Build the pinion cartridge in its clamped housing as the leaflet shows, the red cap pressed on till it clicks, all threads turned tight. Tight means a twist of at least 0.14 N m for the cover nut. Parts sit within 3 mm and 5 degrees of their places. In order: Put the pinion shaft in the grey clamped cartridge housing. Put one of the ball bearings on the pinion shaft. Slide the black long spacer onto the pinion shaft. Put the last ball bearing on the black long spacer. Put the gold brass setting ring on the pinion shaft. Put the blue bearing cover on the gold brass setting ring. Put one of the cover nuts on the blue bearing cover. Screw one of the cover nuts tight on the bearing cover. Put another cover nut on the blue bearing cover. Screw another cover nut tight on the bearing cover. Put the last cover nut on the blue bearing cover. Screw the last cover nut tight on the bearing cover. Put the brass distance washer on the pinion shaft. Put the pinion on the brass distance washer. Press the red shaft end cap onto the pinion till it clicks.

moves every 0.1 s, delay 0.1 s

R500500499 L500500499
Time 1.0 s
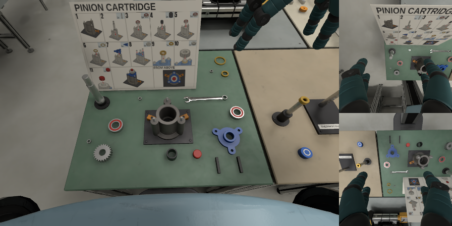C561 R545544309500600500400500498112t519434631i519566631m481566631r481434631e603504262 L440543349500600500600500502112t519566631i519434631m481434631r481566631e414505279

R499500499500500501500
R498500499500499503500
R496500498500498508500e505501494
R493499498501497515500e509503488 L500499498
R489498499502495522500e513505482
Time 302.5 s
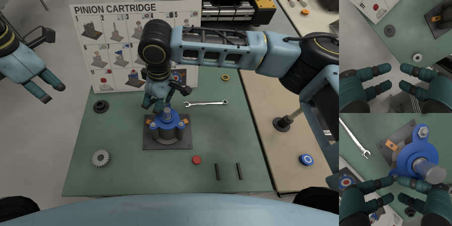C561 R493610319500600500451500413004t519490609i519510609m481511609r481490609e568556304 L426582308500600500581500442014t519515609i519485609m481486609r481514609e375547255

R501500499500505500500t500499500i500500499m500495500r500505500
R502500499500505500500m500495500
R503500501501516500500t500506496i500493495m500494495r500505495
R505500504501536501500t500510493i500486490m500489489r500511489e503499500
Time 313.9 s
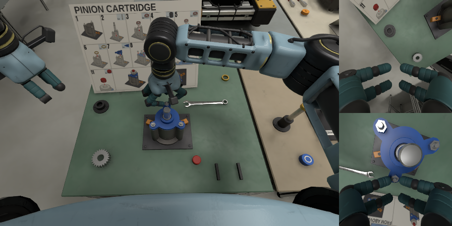C561 R495610321500600500409500458012t519486609i519514609m481513608r481487608e570556303 L426582308500600500581500442014t519515609i519485609m481486609r481514609e375546255

R495500494501451500500e495497501
R498499496
hold
R501499499500498500500
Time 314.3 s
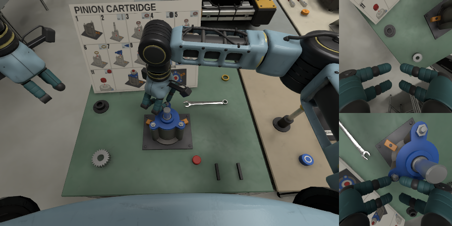C561 R493610319500600500450500413012t519486609i519514609m481514609r481486609e568555304 L426582308500600500581500442014t519515609i519485609m481486609r481514609e375546255

R501499499
hold
R501500499500501500500t500505500i500495500m500495500r500505500
R502500499500502500500
R502500499500504500500t500505500i500495500m500495500r500505500
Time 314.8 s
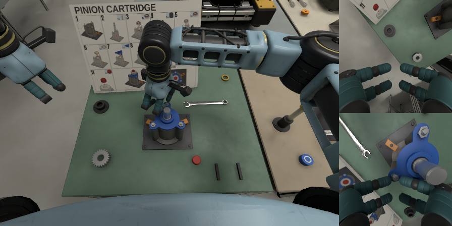C561 R493610319500600500452500413010t519487609i519513609m481513609r481487609e568555304 L426582308500600500581500442014t519515609i519485609m481486609r481514609e375546254

R502499500500505500500t500499500i500495500m500495500r500505500
R501500499500505500500t500499500i500500499m500495500r500505500
R501500499500505500500t500501500i500499500m500499500r500501500
R503500501500516500500t500506497i500493495m500494495r500506495
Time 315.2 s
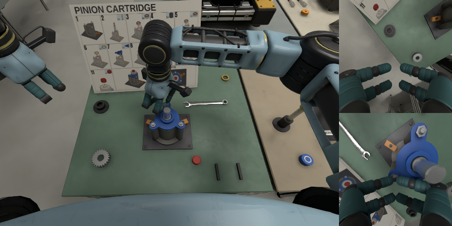C561 R493610319500600500448500415004t519489609i519509609m481508609r481492609e568555304 L426582308500600500581500442014t519515609i519485609m481486609r481514609e375546254

R505500504500536500500t500510493i500486489m500488489r500512489
R508500505500554500500t500513489i500482483m500484484r500516484
R510500505501565501500m500486486r500514486
R511500503501569501500t500513489m500486487r500514487e510503498
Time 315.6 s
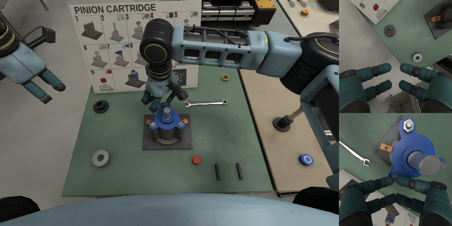C561 R494610320500600500423500436003t519490609i519509609m481505607r481495607e569556304 L426582308500600500581500442014t519515609i519485609m481486609r481514609e375546254

R512500501501570500500e510502498
R512500498500571500500e509502498
R512500496500570500500
R511500494500570500500
